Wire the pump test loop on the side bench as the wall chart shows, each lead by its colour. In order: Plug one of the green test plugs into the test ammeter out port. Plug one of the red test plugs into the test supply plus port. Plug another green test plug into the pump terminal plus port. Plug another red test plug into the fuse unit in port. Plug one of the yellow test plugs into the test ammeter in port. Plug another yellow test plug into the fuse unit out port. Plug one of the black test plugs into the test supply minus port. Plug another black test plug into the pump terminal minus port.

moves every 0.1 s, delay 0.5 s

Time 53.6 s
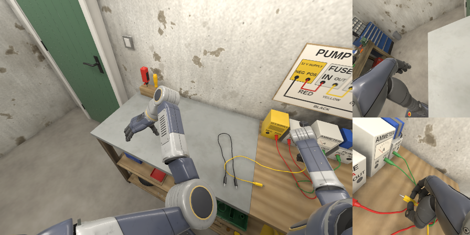C546 R655659327509599511590496456000t517535607i519557608m507544563r490542556l478542551e607610256 L465622342500600500600500504096t515512623i521394624m504394625r487393622l472396602e508591268

hold
hold
hold
hold
hold
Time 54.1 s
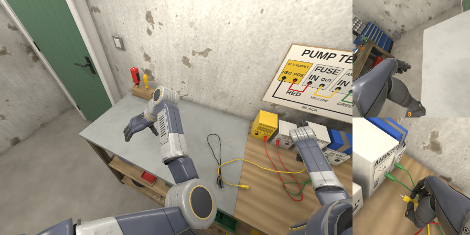C546 R655659326509599511590496456000t517535607i519557608m507544563r490542556l478542551e606610256 L464622342500600500600500504096t515512623i521394624m504394625r487393622l472396602e507591268

Rt504522483i504480486m500501500r499501500
hold
hold
hold
hold
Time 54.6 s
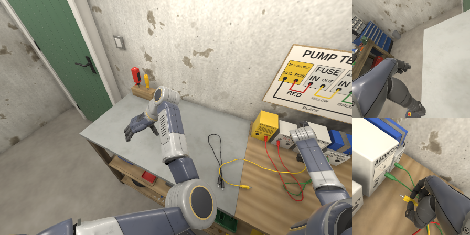C546 R656659327509599511590496456000t517535607i519557608m507544563r490542556l478542551e608610256 L465622342500600500600500504096t515512623i521394624m504394625r487393622l472396602e509591268

hold
R502502505501499500500
R505504510502498499500
R507506514502498499500
R508507516502498499500
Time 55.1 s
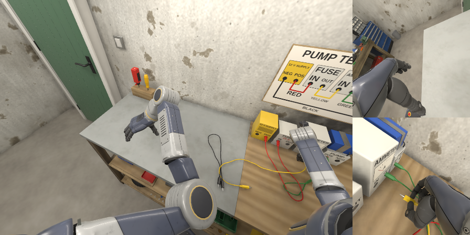C546 R656659327510599511590496456001t518536606i519557608m507545563r490543556l478542551e608610256 L465622342501600500600499504096t515512623i521394624m504394625r487393622l472396602e509591268

R509507517502498499500
R509505517502498499500
R507502514
R505500511
R504499507
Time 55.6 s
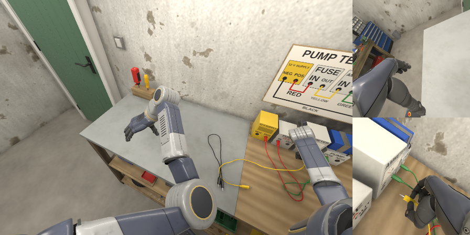C546 R658661332510599513591496458001t518536606i519557608m507545563r490543556l478542551e608609259 L465622342501600500600499504096t515512623i521394624m504394625r487393622l472396602e509591269

R502499504
R501498503
R500498504
R501499504
R501499504
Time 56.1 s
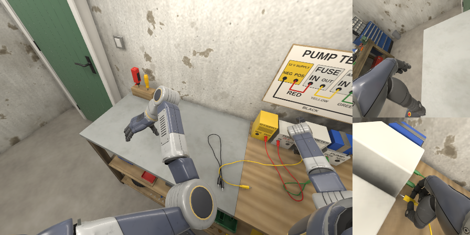C546 R663664340510598515592496460001t518536606i519557608m507545563r490543556l478542551e608605269 L465622342501600500600499504096t515512623i521394624m504394625r487393622l472396602e509591268

hold
hold
hold
hold
R500499503
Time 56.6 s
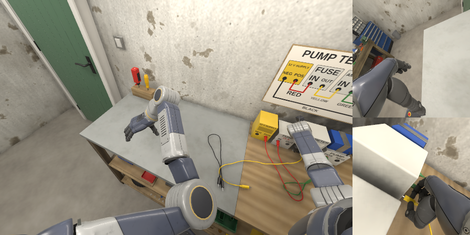C546 R664664342510598515592496460001t518536606i519557608m507545563r490543556l478542551e608604271 L465622342501600501600499504096t515512623i521394624m504394625r487393622l472396602e509591269

R501498505
R501498507
R501498509
R501498510
R501498511
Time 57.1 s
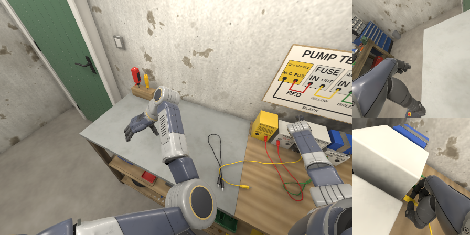C546 R664664343510598515592496460001t518536606i519557608m507545563r490543556l478542551e608604272 L465622342501600501600499504096t515512623i521394624m504394625r487393622l472396602e509591269

hold
Rt504520486i505479484
R500498507
hold
Rt503516490i504483489
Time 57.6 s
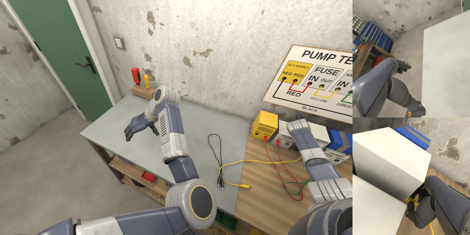C546 R665664345510598514591496459000t517536606i518557608m507545563r490543556l478542551e607602276 L465622343501600501600499504096t515512623i521394624m504394625r487393622l472396602e510591269

R499498505t501506497i501494497
R499498503t500499500i500501500
R499499501t501498500i500502500
R498500499t501496500i500503500
R498500496t500495500i499504500
R497498494t500495500i499506499m500499505r500498503l501498504
R494491487i499505499m500498507r500498506l500499503e505503486
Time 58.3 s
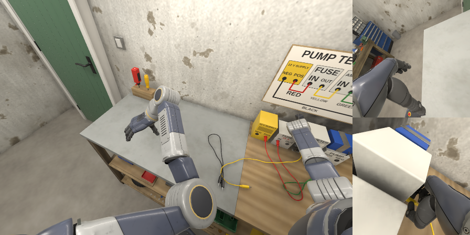C546 R665664345511598515591496459001t516536606i518557608m507545563r490543556l478542551e607603276 L465622343501600501600499504096t515512623i521394624m504394625r487393622l472396602e510590270

R490483479t501499501i500502500m500498507r500500505l501498506e507506474
R484477467500501500500m500500506r500500503l500500503e505511463
R478472457500503500500i500499500r500500502l500500503e501514458
R475472451500508501500m500500503r500500502l500500502e496515461
R473477449500513501500r500500502e492514468
